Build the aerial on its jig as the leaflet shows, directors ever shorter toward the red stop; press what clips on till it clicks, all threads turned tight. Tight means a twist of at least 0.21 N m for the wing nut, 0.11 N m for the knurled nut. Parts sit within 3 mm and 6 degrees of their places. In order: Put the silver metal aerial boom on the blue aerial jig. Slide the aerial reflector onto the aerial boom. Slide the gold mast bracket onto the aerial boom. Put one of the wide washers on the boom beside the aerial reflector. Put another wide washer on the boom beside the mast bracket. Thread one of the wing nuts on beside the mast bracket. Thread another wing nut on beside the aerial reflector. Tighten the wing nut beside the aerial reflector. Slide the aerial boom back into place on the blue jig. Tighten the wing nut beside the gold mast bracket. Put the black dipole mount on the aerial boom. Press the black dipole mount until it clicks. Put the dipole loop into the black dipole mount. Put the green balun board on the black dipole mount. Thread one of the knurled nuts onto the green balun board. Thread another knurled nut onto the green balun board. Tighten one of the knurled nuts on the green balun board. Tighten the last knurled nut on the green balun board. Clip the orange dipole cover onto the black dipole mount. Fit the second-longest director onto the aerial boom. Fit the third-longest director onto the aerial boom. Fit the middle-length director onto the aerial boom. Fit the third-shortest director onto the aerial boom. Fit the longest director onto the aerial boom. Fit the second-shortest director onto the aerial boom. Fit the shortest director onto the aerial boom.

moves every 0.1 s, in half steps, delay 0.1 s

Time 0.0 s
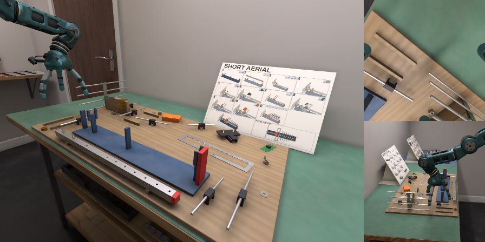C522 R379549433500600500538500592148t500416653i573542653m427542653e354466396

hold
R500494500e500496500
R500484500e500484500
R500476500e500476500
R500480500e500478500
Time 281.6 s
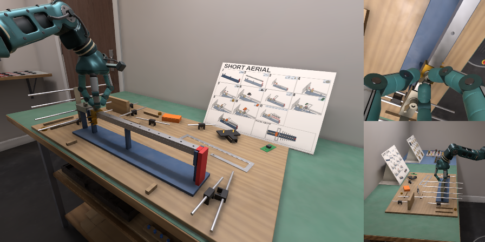C522 R432546390500600500439500420014t500485652i513508652m487508653e412498312

R502502499500530500500
R501502497500558500500
R502502496500572500500
R502502496500576500500
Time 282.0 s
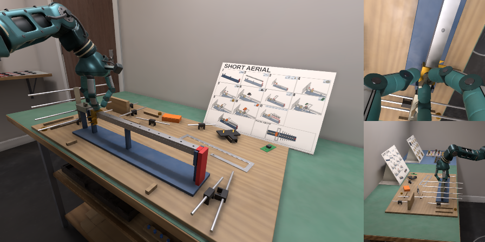C522 R433546390500600500417500445015t500485652i513508652m486508653e411496315

R501502497500576500500
R500502496500574500500
R498502497498574501500m502499499
R498500497498574501500
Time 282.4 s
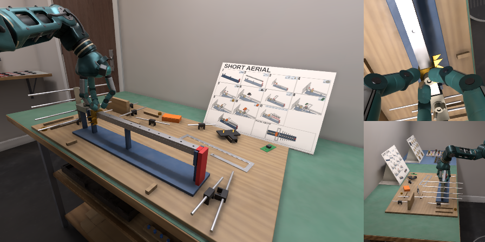C522 R433546388500600501400500495015t500485652i513508652m486508653e410492322

R498500497497576499500
R498500497499570498500
R499500498500546500500m503498498
hold
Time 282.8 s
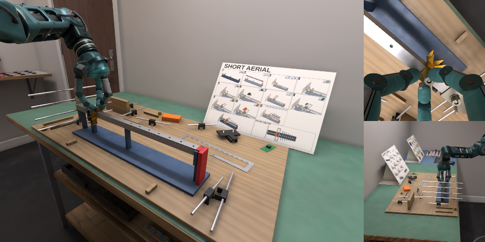C522 R433546388501600500408500540015t500485652i513508652m485508653e411487329

hold
hold
R499484503498492501500m504498498
R498472504500478500500
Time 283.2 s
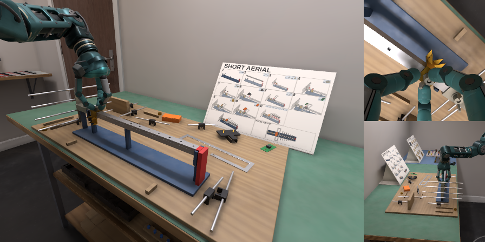C522 R433545388500600500408500540016t500485652i513508653m485508653e411486329

R494476509500440500500
R489492509500404500500m501499500
R487498506500384500500m499501501
R487500501500380500500
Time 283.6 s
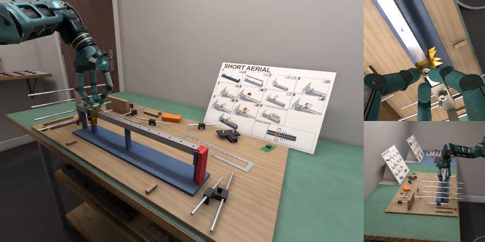C522 R431542390499600499402499481013t500485652i513508653m488507651e410492321

R489500497500378500500
R492504495503386501500m499501501
R497516495503428501500
R501528497503472501500
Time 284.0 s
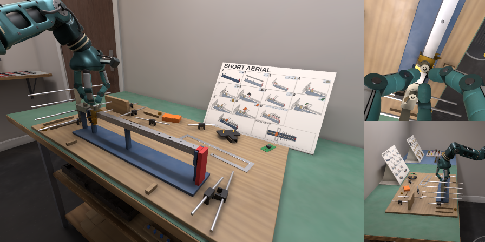C522 R429543389500600500438500422014t500485652i513508653m487507652e411498312

R500524500
R500512500500506500500
R498502501500532500500
R500502504500558500500
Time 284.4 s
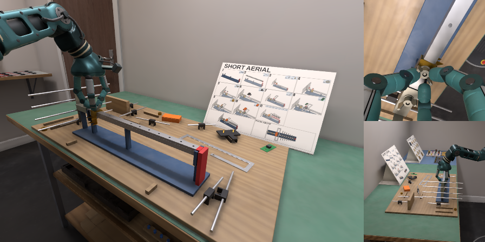C522 R429546389500600500439500421015t500484652i514508653m487508653e411499310

R501502506500572500500
R503500505500576500500
R502500503500578500500i498499499
R504500502500578500500i497498499
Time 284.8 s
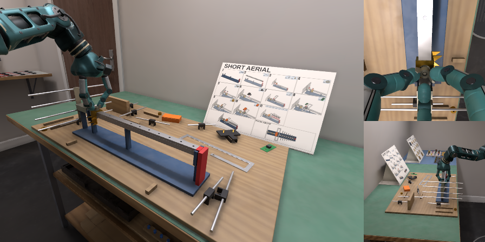C522 R430546390500600500405500468016t500484652i515509653m487508653e409494318

R504500502499576498500t500501501
R504500502497576499500
R503500501498576501500i495497498
R504500500500572500500
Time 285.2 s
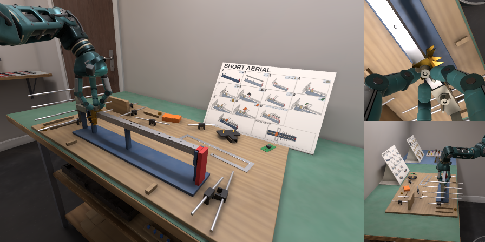C522 R431546391500600500402500522016t500485653i516509654m487508653e410487329

R502500499500546500500i494496497
Ri493496497
R497500499500504500500t500500499i492495496
Rt500499499i491495496
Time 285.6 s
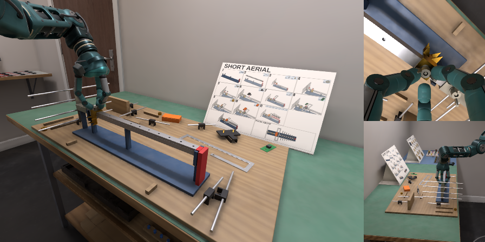C522 R431546391500600500409500541017t500485653i517510654m487508653e410484332

hold
Ri490494495
R497500499501494502500t500496500i492496495m497502500
R496500498501464502500t500495500i494496495
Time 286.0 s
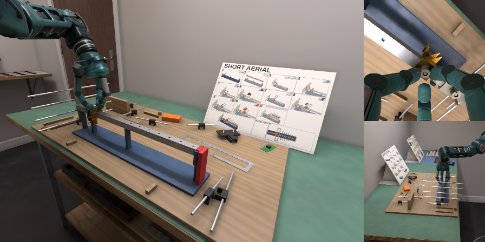C522 R431546391500600500409500541017t500485652i516509653m487508653e410484332

R494500499500432500500t500494501
R493498497500414500500
R496498498502414499500i497498498
R499498498502444499500t500501500i499499499
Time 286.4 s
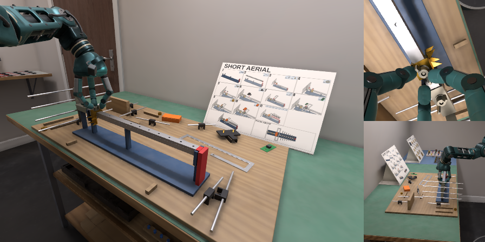C522 R430546390500600499400500493020t500479653i512507650m484509653e409490325

R502500499i501500501
Ri502501502
Rt500501500i504502503
R500502500500500500500i504503502
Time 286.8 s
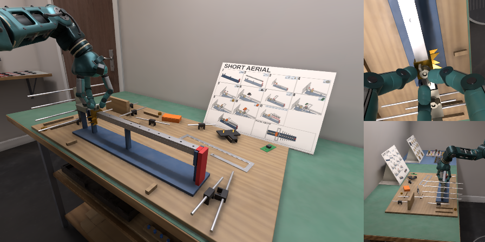C522 R430546390500600500403500477019t500480653i513507651m484509653e409493320

Ri504502502
R500496500
R503480501
R510466501500502500500t500498500i502501500m497501500
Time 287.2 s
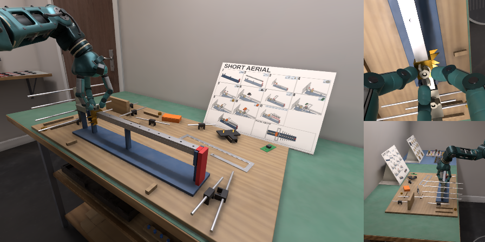C522 R430545390500600500403500476022t500481653i517510653m484509653e409493320

R530462503500506500500t500492500i507504500m493504500
R550468504500508500500t500487500i511506500m488507500
R575476503500512500500t500484500i514508500m485508500
R593484501500516500500t500483500i516509500m484509500
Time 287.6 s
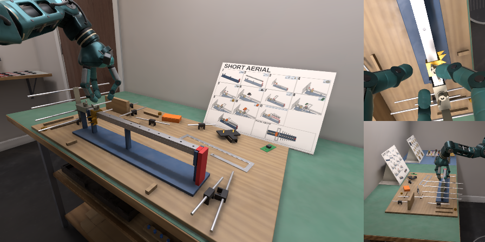C522 R437539391500600500402500481042t500470653i525514653m475514653e411492322

R605486498500518500500t500483500i516509500m484509500
R609488493500518500500t500486500i514508500m487508500
R610486488500516500500t500491500
R609486482500516500500
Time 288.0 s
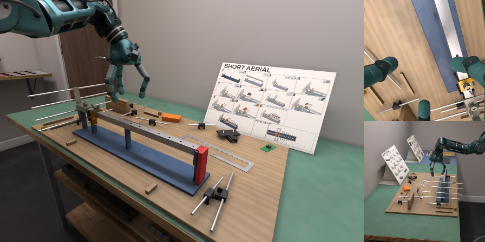C522 R462536390499600500400499494085t500449653i544525653m456525653e424486327

R606486477499518498500
R605488472501518497500
R605486468502516499500
R604488463500516500500
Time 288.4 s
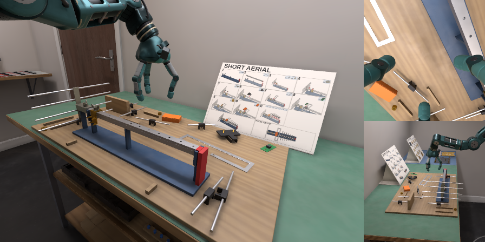C522 R484533384499600500400499507088t500448653i545526653m455526653e436481328

R602488460499516498500
R599488455499516498500
R597486451502516499500
R595486448502516499500
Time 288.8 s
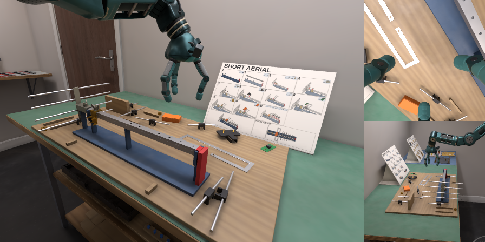C522 R503531377499600499401499517088t500448653i545526653m455526653e445476327

R585488447499514498500
R573490450499512498500
R557492460500510500500
R543494471502508499500
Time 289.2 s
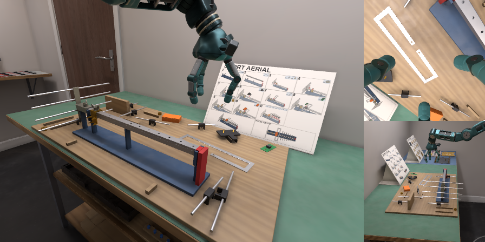C522 R520529367500600500404500526088t500448653i545526653m455526653e456469325

R523498483
hold
hold
hold
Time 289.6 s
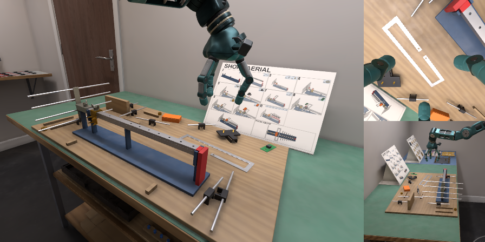C522 R524528364500600501404500529088t500448653i545526653m455526653e459467323

hold
hold
B508500500
B522500500
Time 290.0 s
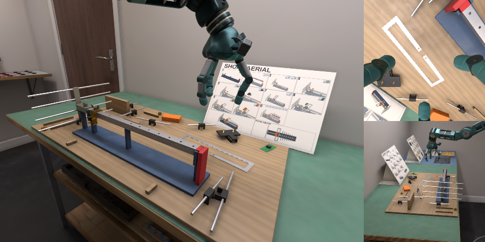C522 R524528364500600501404500529088t500448653i545526653m455526653e460467324

B538500500
B550500500
B558500500
R504504507498500501500 B560500500
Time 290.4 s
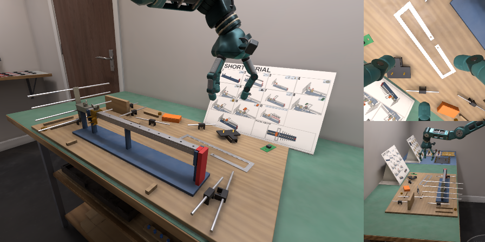C522 R533528377500600501404500529088t500448653i545526653m455526653e467467334

B557500500
B549500500
B537500500
R497496495 B522500500
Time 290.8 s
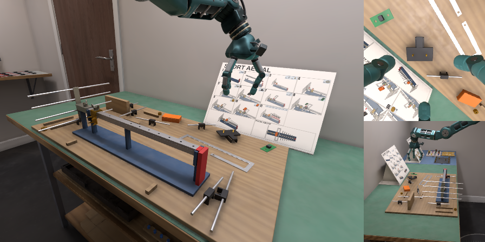C522 R546528396500600500404500529088t500448653i545526653m455526653e480467354

hold
hold
hold
hold
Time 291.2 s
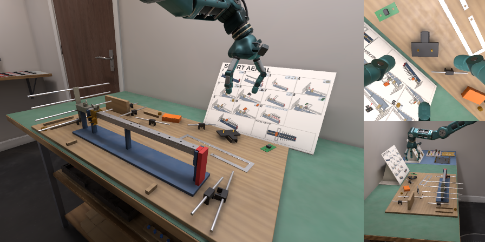C522 R548528399500600500404500529088t500448653i545526653m455526653e483467359

hold
hold
hold
hold
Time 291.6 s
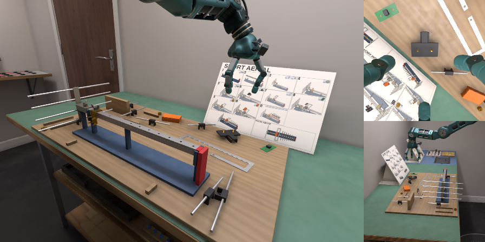C522 R548528399500600500404500529088t500448653i545526653m455526653e483467359

hold
hold
hold
R501508502e500506500
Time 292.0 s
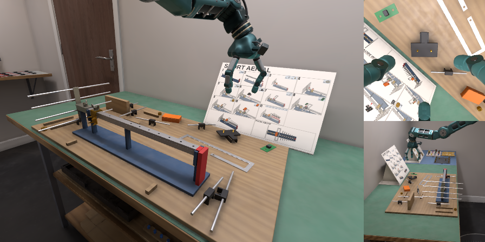C522 R548528399500600500404500529088t500448653i545526653m455526653e483467359

R501518502e500518500
R500532500e500532500
R499542498e500542500
R500552500e500542500
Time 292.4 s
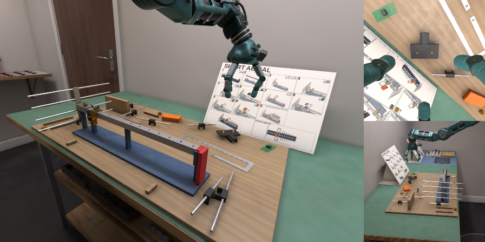C522 R548534399500600500404500529088t500448653i545526653m455526653e483472359

R500552500e500542500
R501546502e500540500
R500542500e500542500
R500542500e500542500
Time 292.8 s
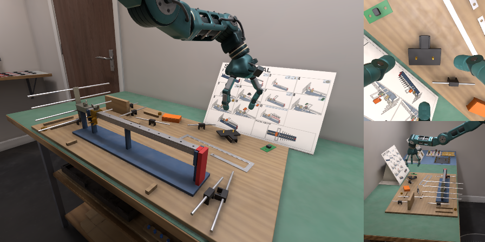C522 R548543399500600500404500529088t500448653i545526653m455526653e483479359

R500542500e500544500
R500542500e500544500
R500542500e500544500
R500542500e500544500
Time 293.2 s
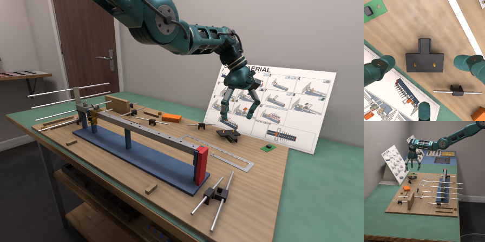C522 R548553399500600500404500529088t500448653i545526653m455526653e483490359

R500544500e500544500
R500544500e500544500
R500542500e500544500
R500534500e500546500
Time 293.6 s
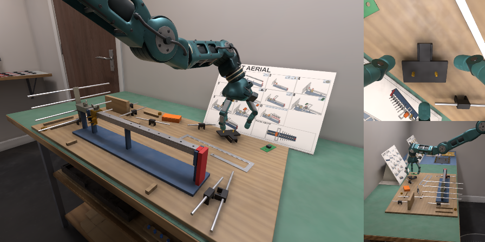C522 R548562399500600500404500529088t500448653i545526653m455526653e483499359

R500522500e499538498
hold
hold
hold
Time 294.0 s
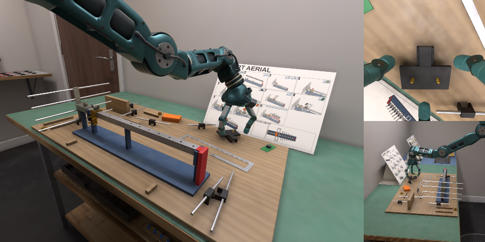C522 R548565399500600500404500529088t500448653i545526653m455526653e483504359

hold
hold
R500512496
R500520488
R500524488
